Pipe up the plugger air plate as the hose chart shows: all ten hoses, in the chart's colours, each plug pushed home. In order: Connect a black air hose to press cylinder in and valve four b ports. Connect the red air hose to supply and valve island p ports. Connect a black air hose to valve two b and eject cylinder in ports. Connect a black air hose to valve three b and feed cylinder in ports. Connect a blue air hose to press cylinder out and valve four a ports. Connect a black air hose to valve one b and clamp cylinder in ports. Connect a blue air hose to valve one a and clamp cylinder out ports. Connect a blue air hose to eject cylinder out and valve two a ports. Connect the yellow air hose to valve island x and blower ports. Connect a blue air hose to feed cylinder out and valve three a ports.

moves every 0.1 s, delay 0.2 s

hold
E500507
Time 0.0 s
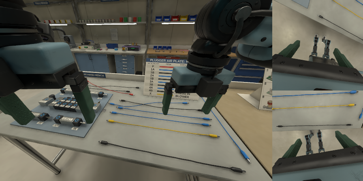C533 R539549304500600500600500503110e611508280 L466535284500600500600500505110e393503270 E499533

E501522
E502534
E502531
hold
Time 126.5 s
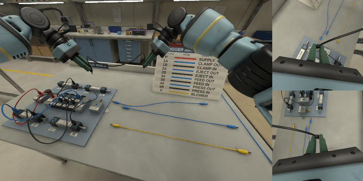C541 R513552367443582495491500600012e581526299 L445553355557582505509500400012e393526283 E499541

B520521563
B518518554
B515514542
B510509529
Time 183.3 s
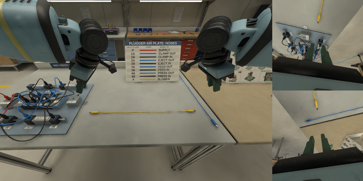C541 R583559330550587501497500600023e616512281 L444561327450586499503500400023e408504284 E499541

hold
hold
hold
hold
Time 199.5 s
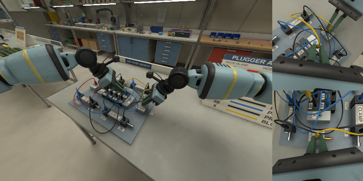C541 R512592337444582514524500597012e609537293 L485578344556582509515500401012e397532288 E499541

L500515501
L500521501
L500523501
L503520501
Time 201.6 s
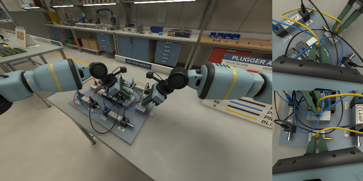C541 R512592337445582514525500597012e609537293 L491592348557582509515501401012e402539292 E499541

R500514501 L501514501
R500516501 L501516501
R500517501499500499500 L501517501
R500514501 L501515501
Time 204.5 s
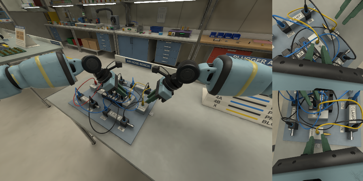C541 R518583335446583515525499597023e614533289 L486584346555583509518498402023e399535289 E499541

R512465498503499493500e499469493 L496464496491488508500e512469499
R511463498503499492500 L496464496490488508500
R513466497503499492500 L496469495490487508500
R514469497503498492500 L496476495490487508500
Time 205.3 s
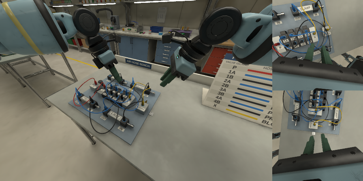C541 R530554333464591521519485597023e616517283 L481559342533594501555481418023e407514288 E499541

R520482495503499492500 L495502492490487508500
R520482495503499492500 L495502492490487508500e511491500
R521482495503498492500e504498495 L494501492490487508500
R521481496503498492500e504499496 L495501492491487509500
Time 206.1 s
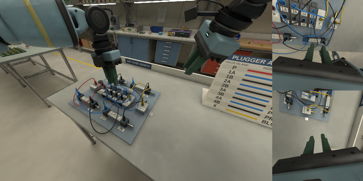C541 R548538329484594529511472595023e620510276 L476560335513597481586480453023e416508289 E499541

R521482496503499493500 L496501492490487508500
R520481496504499492500 L496501492491487508500
R520481495504499492500 L496500491491487508500
R520481495503499492500 L495500491490487508500
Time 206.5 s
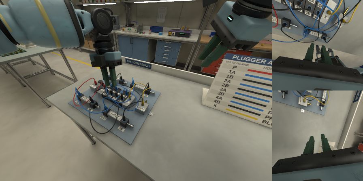C541 R558529327494594534506466594023e622509274 L474560331506595468595485474023e420508290 E499541

R520481496503499492500 L496501492490488508500
R518483497503499493500 L497501493491488508500
R515486497502499494500 L497500494493490506500
R511490497501499496500 L498500495495493504500
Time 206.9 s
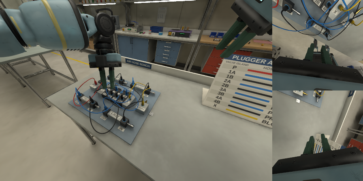C541 R566521325504592539500461592023e623506270 L473560328503590456600494495023e422509291 E499541

R506494498501500498500 L498500497497496503500
R502498500501500499500
hold
hold
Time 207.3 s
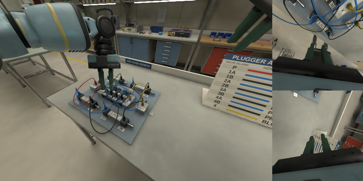C541 R570517324508591541497459591023e624504268 L472560326502587450600500504023e423509292 E499541

R500500500
B499499499
B498497498
B497494497
B496491496
B495489494
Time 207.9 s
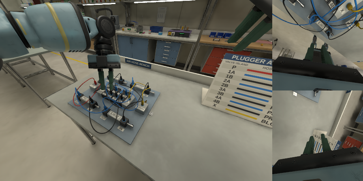C541 R570517325509591541497459591023e624504268 L472560326502587450600500504023e424509292 E499541

B493487492
B492485491
B491483491
B490480489
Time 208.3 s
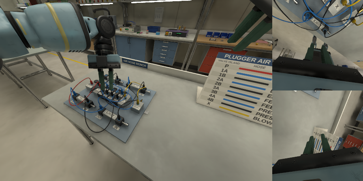C541 R570517325509591541497459591023e624504268 L472560326502587450600500504023e424509292 E499541

B489478488
B487476487
B486475486
B486473485
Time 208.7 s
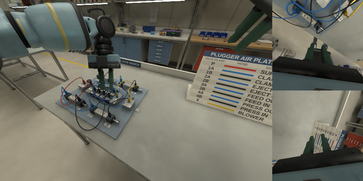C541 R570517325509591541497459591023e624504268 L472560326502587450600500504023e424509292 E499541

B485471484
B484469483
B483468482
B482467481
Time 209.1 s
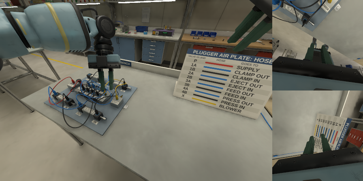C541 R570517325509591541497459591023e624504268 L472560326502587450600500504023e424509292 E499541

B481465480
B481464480
B481463480
B480463479
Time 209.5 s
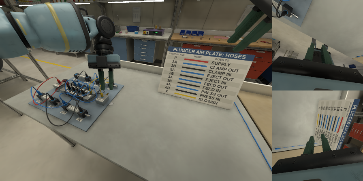C541 R570517325509591541497459591023e624504268 L472560326502587450600500504023e424509292 E499541

B480462478
B479462478
B479461478
B479460478
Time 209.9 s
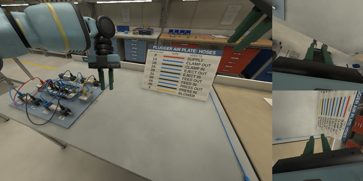C541 R570517325509591541497459591023e624504268 L472560326502587450600500504023e424509292 E499541

B479460478
B479461478
B479461478
B479461478
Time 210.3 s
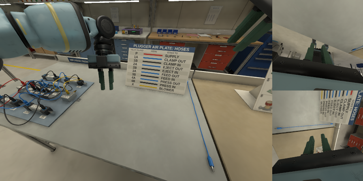C541 R570517325509591541497459591023e624504268 L472560326502587450600500504023e423509292 E499541

B480461479
B480462479
B480463479
B481464480
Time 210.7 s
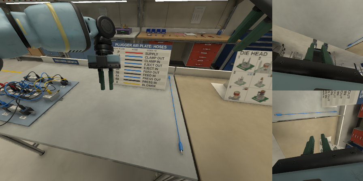C541 R570517325509591541497459591023e624504268 L472560326502587450600500504023e423509292 E499541

B482465481
B482466481
B482468481
B483469482
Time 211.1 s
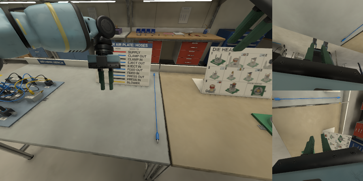C541 R570517325509591541497459591023e624504268 L472560326502587450600500504023e423509292 E499541

B485470484
B486472485
B486474485
B487476486
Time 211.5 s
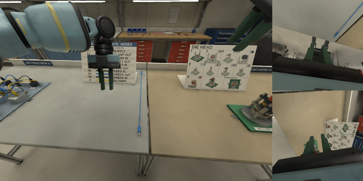C541 R570517325509591541497459591023e624505268 L472560326502587450600500504023e424509292 E499541

B488477487
B489479489
B490481490
B492484491
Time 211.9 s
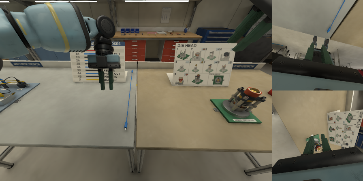C541 R570517325509591541497459591023e624504268 L472560326502587450600500504023e424509292 E499541

B493486492
B494488493
B495491495
B496493496
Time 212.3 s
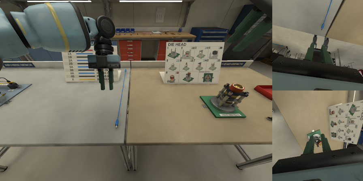C541 R570517325509591541497459591023e624504268 L472560326502587450600500504023e423509292 E499541

B498495497
hold
hold
hold
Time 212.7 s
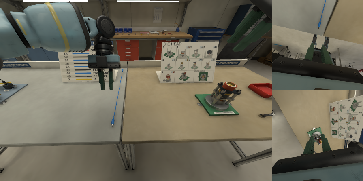C541 R570517325509591541497459591023e624504268 L472560326502587450600500504023e424509292 E499541

hold
hold
hold
hold
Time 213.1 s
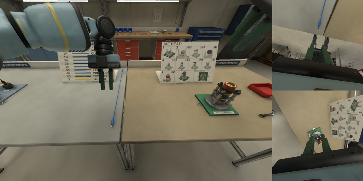C541 R570517325509591541497459591023e624504268 L472560326502587450600500504023e424509292 E499541

hold
L500507499498500500500
L500515498494500500500
L499527497490500500500
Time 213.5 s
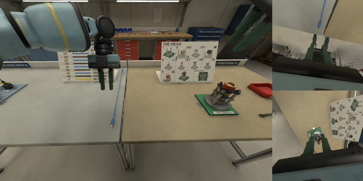C541 R570517325509591541497459591023e624504268 L472560326502587450600500504023e424509292 E499541

L498537496487500499500
L498544495485499499500e508535513
L499545494484499499500e513537513
L499543494484500500500
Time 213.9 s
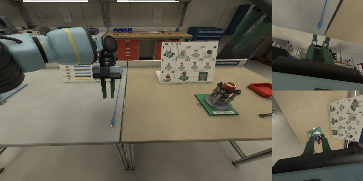C541 R570517325509591541497459591023e624504268 L471574324503577437600500505023e425519296 E499541

L499540495486500500500
L499530497489500499500
L499519498493500499500e513514502
L500509499497500500500e510502501
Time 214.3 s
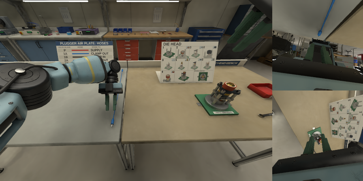C541 R570517325509591541497459591023e624504268 L471592321504561421600500505023e430536300 E499541

hold
hold
hold
L500504497
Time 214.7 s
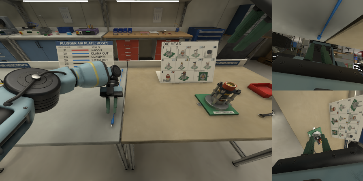C541 R570517325509591541497459591023e624504268 L471595321504557418600500505023e434540301 E499541

L501508493
L502512489500501500500e490508500
L502515488
L500516491
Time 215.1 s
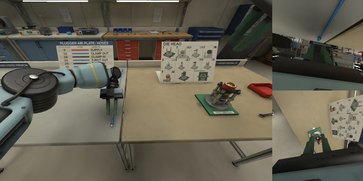C541 R570517325509591541497459591023e624504268 L471597319504557418600500505023e433540301 E499541

L500513496
L500510498
L501507499
L500504500
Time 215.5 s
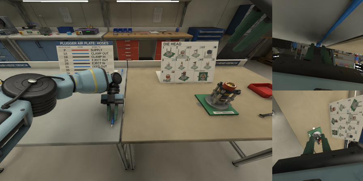C541 R570517325509591541497459591023e624504268 L471604316504557418600500504023e430544300 E499541

hold
hold
L500502501500501500477
hold
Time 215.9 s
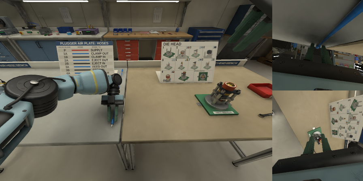C541 R570517325509591541497459591023e624504268 L471605316504557418600500504023e430545301 E499541

hold
hold
hold
hold
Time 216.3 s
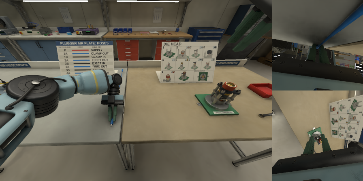C541 R570517325509591541497459591023e624504268 L471605316503557418600500503012e431545301 E499541

L501497500
L501491500
L501482500501501500500
L500476500501502499500e497482499
L500476500502506498500
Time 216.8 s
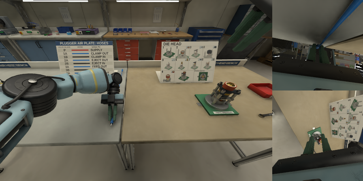C541 R570517325509591541497459591023e624504268 L471602316503557418600500503012e430544300 E499541

L500479500504510496500
L501482500505513495500
L500484501505515495500
L500485501506517495500
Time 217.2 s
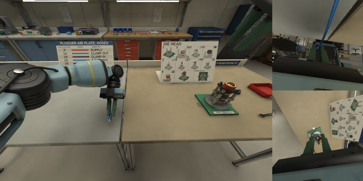C541 R570517324509591541497459591023e624504268 L472592316496561421600496492012e429536300 E499541

L500485502506517494500
L501485501506516494500e502483497
L501485501506516494500e502480496
L501485502506516494500
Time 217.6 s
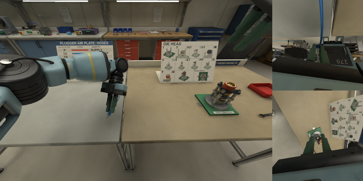C541 R570517324509591541497459591023e624504268 L472585317483569429594489467012e431530299 E499541

L501485502506516494500
L501486502506516495500e500483495
L501485502506516495500e503476493
L502485502506517494500e501478493
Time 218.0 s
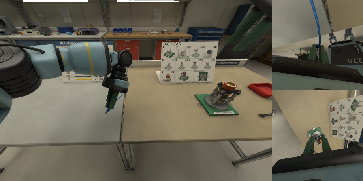C541 R570517325509591541497459591023e624504268 L472579317474577442582486444012e431523298 E499541

L502485503506517494500e498482493
L502486503506516494500
L502485503506516494500
L502485502506516494500
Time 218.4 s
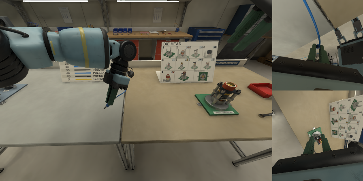C541 R570517325509591541497459591023e624504268 L473572319467584457563486424012e431514295 E499541

L503485502506516494500
L503485503506516494500
L503485503506516494500
L503484503506516494500e492487492
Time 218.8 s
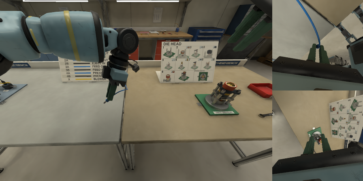C541 R570517325509591541497459591023e624504268 L474566320467590473541489410012e429509292 E499541

L503485502506516494500
L503485502506515495500
L503487502506514495500
L503490502504511496500
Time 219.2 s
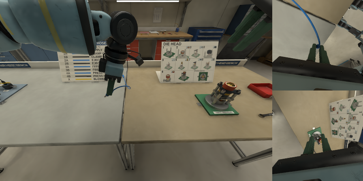C541 R570517325509591541497459591023e624504268 L475559321470595490517495402012e425504289 E499541

L502493501502507498500
L501497501501503499500
hold
hold
